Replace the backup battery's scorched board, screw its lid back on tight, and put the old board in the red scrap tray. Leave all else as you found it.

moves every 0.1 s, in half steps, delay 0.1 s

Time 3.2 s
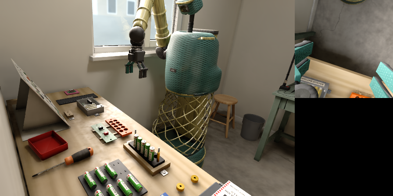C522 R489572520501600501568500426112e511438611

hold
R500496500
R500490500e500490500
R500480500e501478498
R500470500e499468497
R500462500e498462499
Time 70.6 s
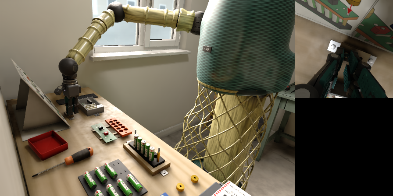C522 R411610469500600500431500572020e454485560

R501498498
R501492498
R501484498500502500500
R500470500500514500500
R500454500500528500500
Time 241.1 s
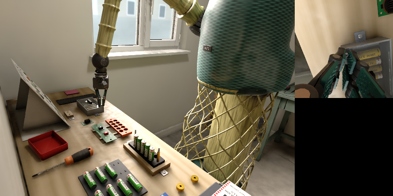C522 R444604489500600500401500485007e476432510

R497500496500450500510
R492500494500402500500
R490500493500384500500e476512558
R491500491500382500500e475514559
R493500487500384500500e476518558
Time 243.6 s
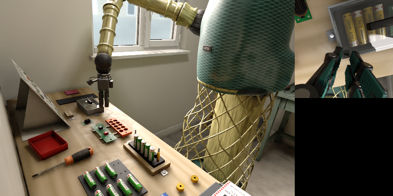C522 R449604486500600500478500598017e460456566

R497500505500432500500
R497500501500472500500
R500500500
hold
R500500500500502500491
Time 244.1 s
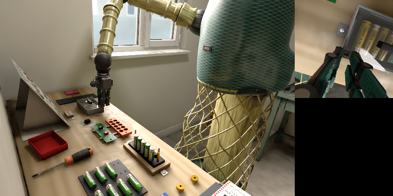C522 R448604488500600500434500575017e460458569

R502500496500530500491
R505500491498572499484e500494484
R504500488498594499500e500492482
R502500488500600500500e500492479
R500500487500600500500
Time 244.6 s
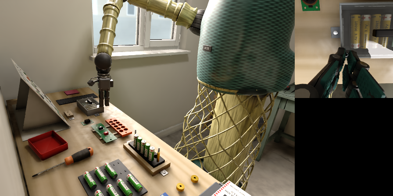C522 R449604486500600500473500596007e460457566

R498500487498600499500
R497500489497600501500e501486476
R494500490497602501500e501488476
R491500491498604499500e502486474
R489500494498606499500e504484471
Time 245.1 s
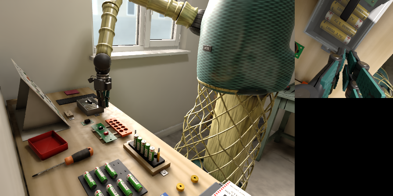C522 R448604483500600500564500577008e460453559

R488500496500606500500e505480464
R488500498500608500500e506478463
R488500501500610500500e508476459
R488500505500610500500e509474457
R489500508500612500500e511472454
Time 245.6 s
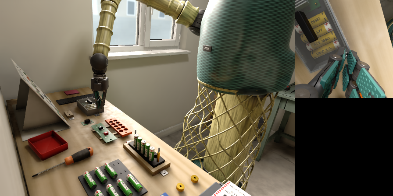C522 R445604482501600499599499485008e462448550

R493500510502614501500e514470448
R493500512502614501500e518468441
R497500514500616500500
R500500513501616498500
R501500514501614498500
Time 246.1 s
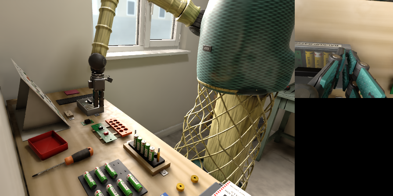C522 R442604484500600499533499405008e466440537

R504500514501614498500e524476433
R507500513500616500500e524480433
R510500512503616499500e523482435
R513500509501616498500e523486440
R514502508501614498500e524488442
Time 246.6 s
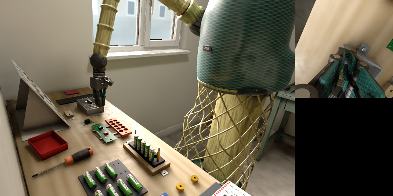C522 R443604488500600499430499428007e472434520

R512502504501592498500e517494455
R508500502501548498500e509498475
Re503502490
hold
hold
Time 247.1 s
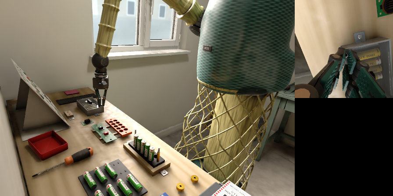C522 R444604489500600500401500485008e476432511

R502500501502498501512
hold
hold
hold
R500498500
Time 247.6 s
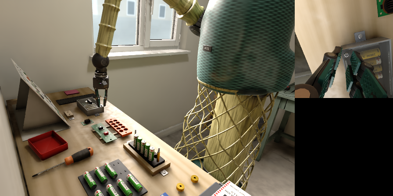C522 R445604489499600500401499485020e476432510

R500490500
R501474498
R502454496500496500500e513464523
R501442485500482500506e519456524
R503438465502460501500e524458515
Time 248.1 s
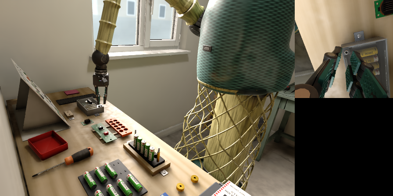C522 R445598489500600500401500483020e478427512

R504442446503436499513e521466507
R505448426504414500500e516476504
R506454417504402502509e508486506
R503456413503398504500e501494512
R505456414503398504508e495498518
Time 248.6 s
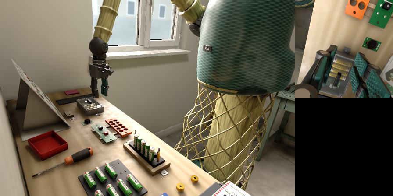C522 R446583473498600502432500426045e483419514

R506460417501402503500
R504466429501418503500
R503476452499442502503
R502484471499466502500
R501494489500486500500
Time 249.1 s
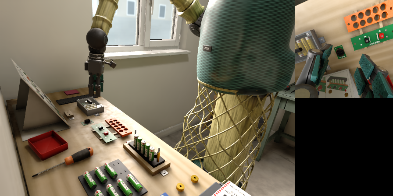C522 R447573453495600500508501400056e481420519

hold
hold
R500500500
hold
R502502496499498502500e494506506
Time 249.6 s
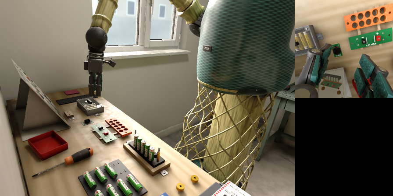C522 R447573451495600500514501401056e481420519

R504508493499496502500e491512504
R506514489502492501500e489516499
R508520481502488501500e485524494
R508524472501486503500e480530494
R508528468502484505500e479538493
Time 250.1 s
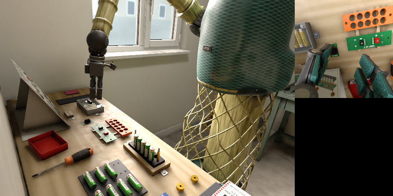C522 R449576448494600500522501402056e478424519

R508530464501482507500e476544494
R508534459501480507500e473550495
R507534452500480509500e472554492
R508536447496480512500e472560494
R506534442495478513500e471562498
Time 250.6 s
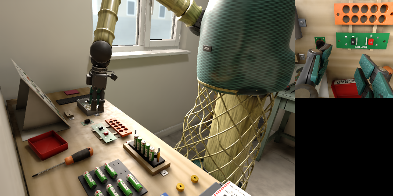C522 R451585437487599499539504408056e471437517

R505532439492478514500e473568495
R503528434492480516500e475568496
R500524432489482517500e475574496
R499520429486484518500e477572501
R496516430486486518500e479574500
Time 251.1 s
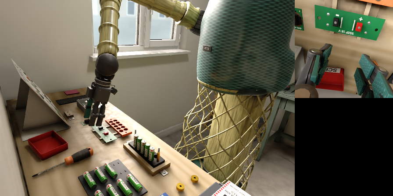C522 R452593419474596488555504417056e464456516

R494512434485488519500e482574500
R494506435483490518500e485570503
R492502439482492517500e487564507
R491498445482494517500e489562508
R490496451484496517500e491558509
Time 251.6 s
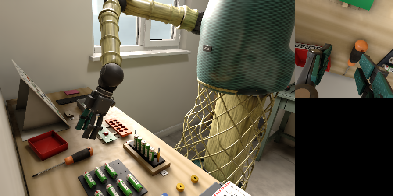C522 R450596401461588472562502422056e460475515

R490494459485496515500e494554503
R489494465486498513500e495542504
R490494472488500510500e496536507
R493494478491500509500e497532505
R496494486494500508500e498522504
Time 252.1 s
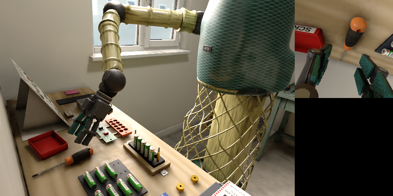C522 R447595391452579461564500423056e458488516

R498496492495500504500e499514502
R500500496
hold
hold
R502510501
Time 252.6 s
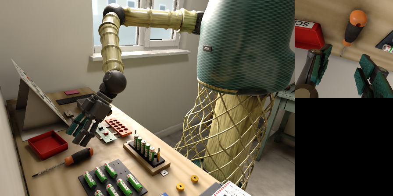C522 R447594389450577459564500423056e458491517

R504524500500500500496
R505540498
R505552498
R504554500
R503546499
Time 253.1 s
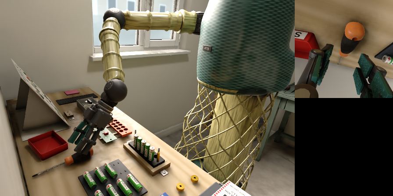C522 R448604389450577459563500423052e458497515

R503534499
R500520500
R500508500
hold
hold
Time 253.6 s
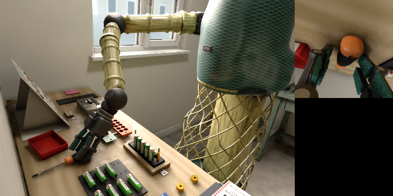C522 R448610389450577459563500423052e459502513

R500500500500500500460
R500500500500500500460
R500500500500500500460
R500500500500500500467
hold
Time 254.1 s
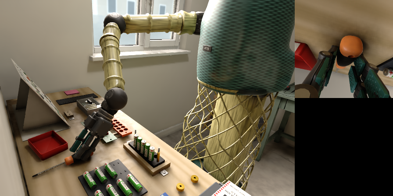C522 R448610389450577459564500423032e459502513

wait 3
R502492501
R502480501
R505458503e495478513
R510440507
R513426518501498498500
R515420531505492496500
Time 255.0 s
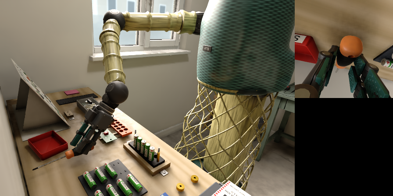C522 R449602390450577459564500423032e458497516

R509426555510480490500
R504438577517468484500e492410584
R497450591522462480500e497412587
R493460594525462479500e503416579
R493464594527460483500e507428572
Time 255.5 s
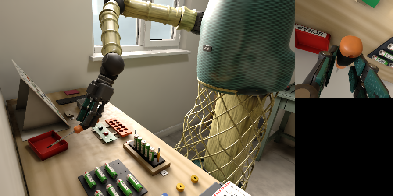C522 R451584407468586460579501438032e456475534

R495462595530458486500e507450567
R492462600532458487500e506466569
R487460609534456487500e508470566
R481458612540452489500e508474557
R469462613545450492500e508476536
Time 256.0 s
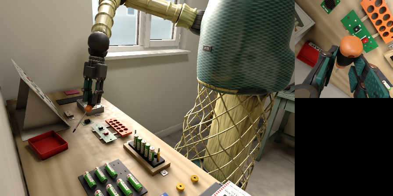C522 R448574434493597478597501474032e458461553

R455466610549448497500e509472514
R444470606551448502500e509468496
R435472606553448508500e511462483
R432474607554446513500e512460482
R430472606551446518500e515454485
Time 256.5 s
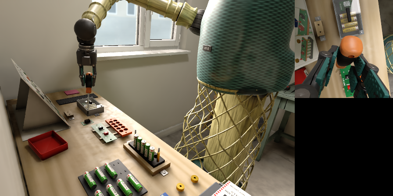C522 R435565464495598519597500523032e460453558

R430472606549448524500e519450494
R430472601547448527500e519454503
R437478593540452528500e518460509
R445488577532460526500e513470509
R464508551521474520500e504492505
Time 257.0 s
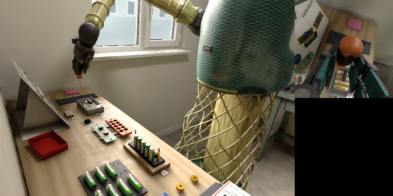C522 R416558492459579546575500567032e465442559

R481524526512486511500
R493528510
R497518501502498501500
R500508500
hold
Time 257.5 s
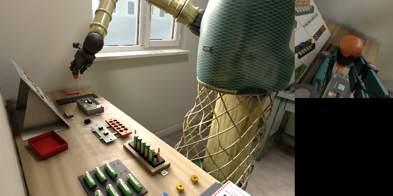C522 R411563499446569547565499576032e464442559

hold
hold
R501500498
R506502497
R507504495
R507506495
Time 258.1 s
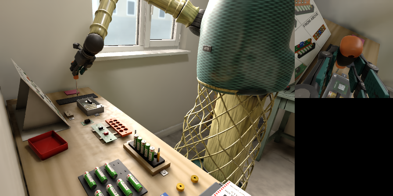C522 R411563499445569547565499576032e464442558

R507506495
R506508497
R504510497
R503510499
R502510501e496510503
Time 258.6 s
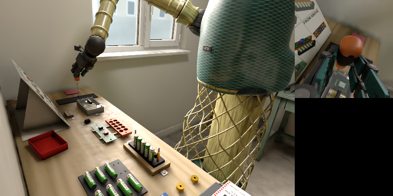C522 R413566498445569547565499576032e464443556

R500510500e495510504
R500510500
R501510498
R501510498
R501498498
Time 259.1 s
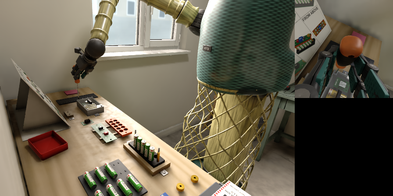C522 R413569498445569547565499576032e463445556

R500498500
hold
hold
hold
hold
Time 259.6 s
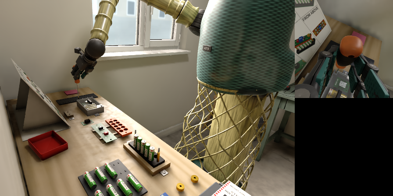C522 R413569498445569547565499576032e463445556

R502504501
R500510500500504500500
R498510499500524500500
R493510496498546499500e487532464
R491510495498558499500e485540460
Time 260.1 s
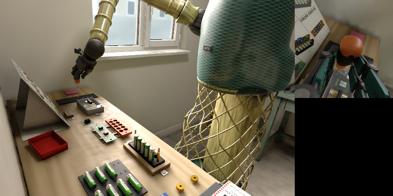C522 R413569498449569552571500571032e462446553

R492510498497560501500e485542465
R493510501498558504500e486542470
R492510502499558502500e487544473
R489510503499558502500e489542478
R489512503499558502500e488546480
